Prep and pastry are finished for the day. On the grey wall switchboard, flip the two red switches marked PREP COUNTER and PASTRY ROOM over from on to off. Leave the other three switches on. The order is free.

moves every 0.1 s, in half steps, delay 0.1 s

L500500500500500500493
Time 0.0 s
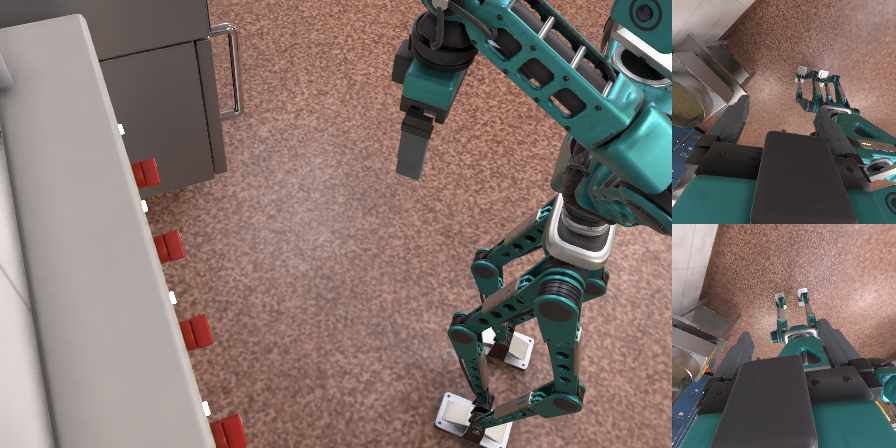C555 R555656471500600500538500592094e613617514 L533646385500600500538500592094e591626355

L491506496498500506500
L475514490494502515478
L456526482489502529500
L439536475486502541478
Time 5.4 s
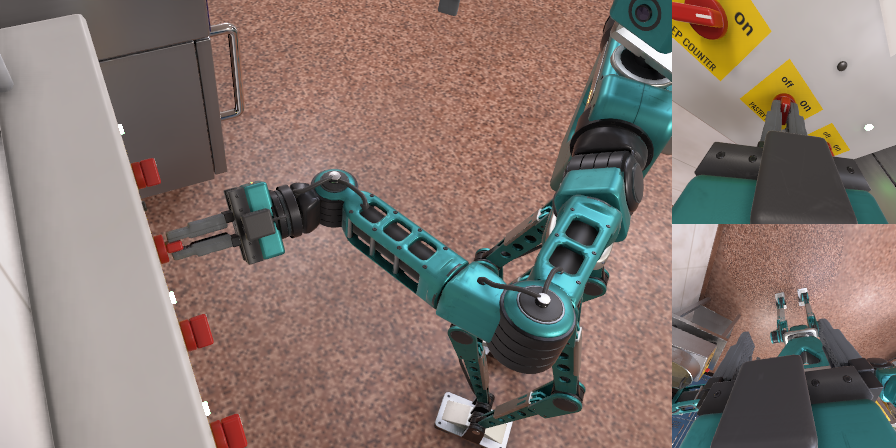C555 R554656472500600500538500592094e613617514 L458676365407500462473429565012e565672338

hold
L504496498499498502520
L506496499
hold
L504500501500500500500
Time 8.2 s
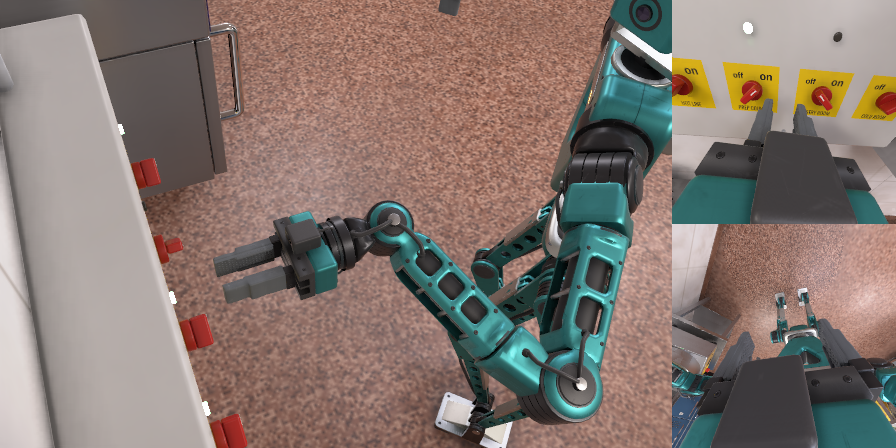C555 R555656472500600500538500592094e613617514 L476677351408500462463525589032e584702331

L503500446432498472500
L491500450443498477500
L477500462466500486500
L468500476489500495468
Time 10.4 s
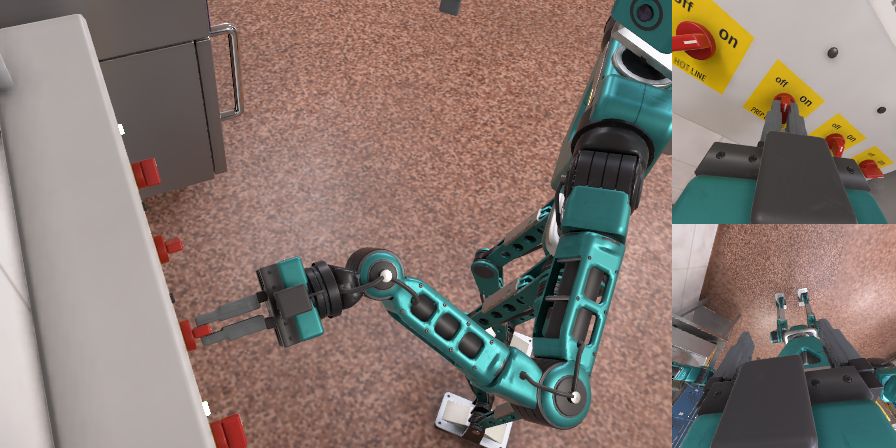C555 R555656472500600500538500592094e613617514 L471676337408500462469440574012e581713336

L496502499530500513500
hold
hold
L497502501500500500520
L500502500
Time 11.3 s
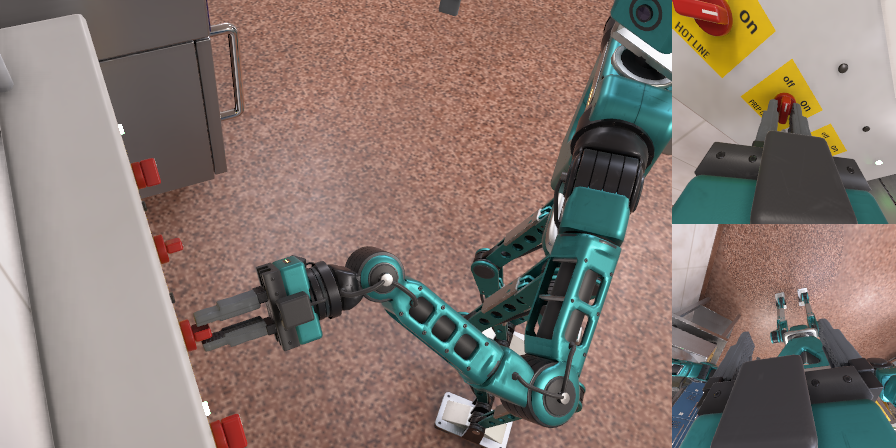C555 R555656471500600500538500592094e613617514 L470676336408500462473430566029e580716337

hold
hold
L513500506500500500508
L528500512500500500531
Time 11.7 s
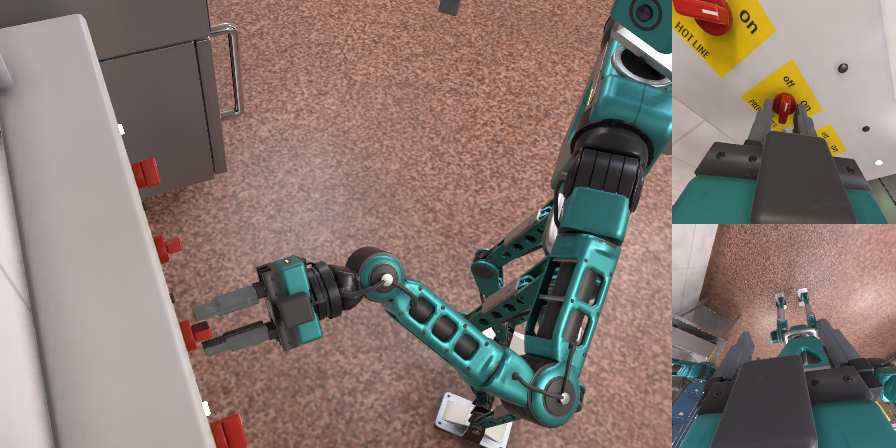C555 R555656471500600500538500592094e613617514 L472676337408500462473430566040e581716338

L550500520e525524503
L567500527500500500537e534530504
L574498530e536532508
L572498530500498500527e532530510
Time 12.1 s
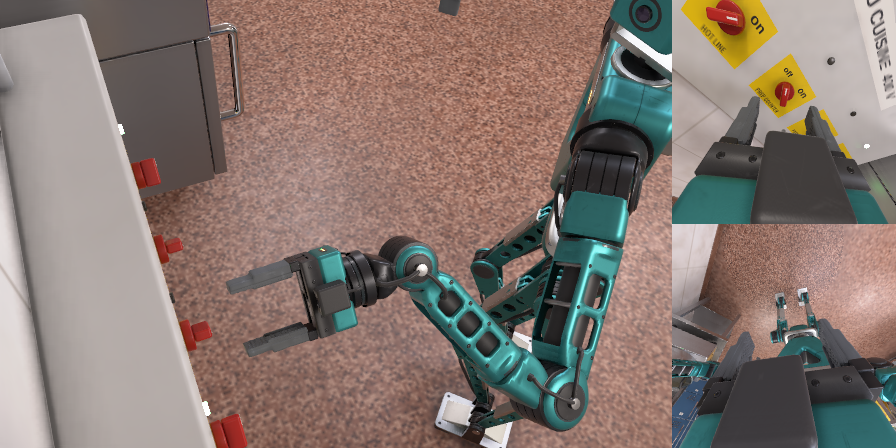C555 R555656471500600500538500592094e613617514 L485676343408500462473430566076e588723339

L553500522e523522509
L533500513500500500500e515514506
L515500506e509506501
hold
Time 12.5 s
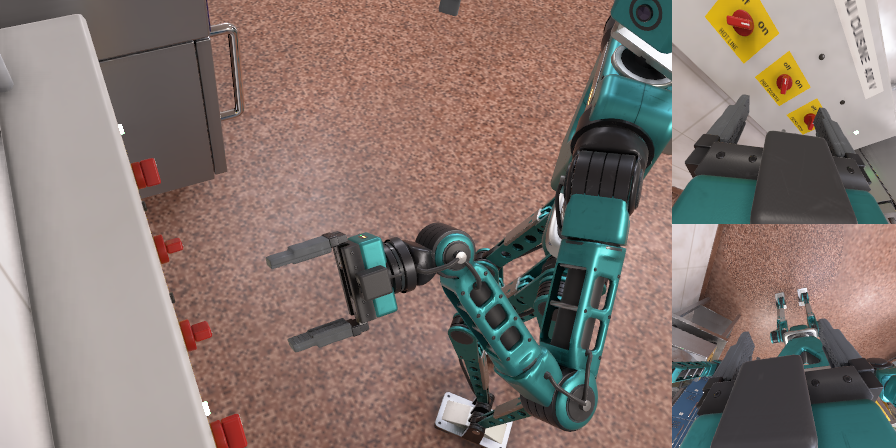C555 R555656471500600500538500592094e613617514 L494676346408500462473430566094e591726340

hold
hold
hold
hold
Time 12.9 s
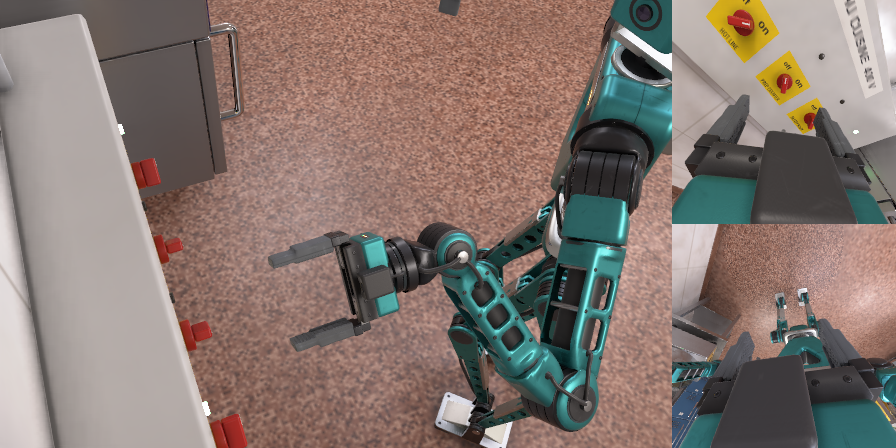C555 R555656471500600500538500592094e613617514 L494676346408500462473430565094e591726340

hold
hold
hold
hold
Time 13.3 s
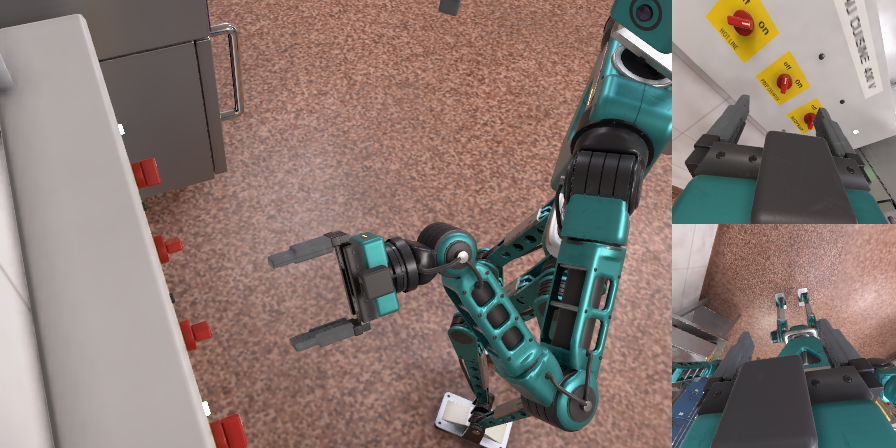C555 R555656471500600500538500592094e613617514 L494676346408500462473430565094e591726340

done
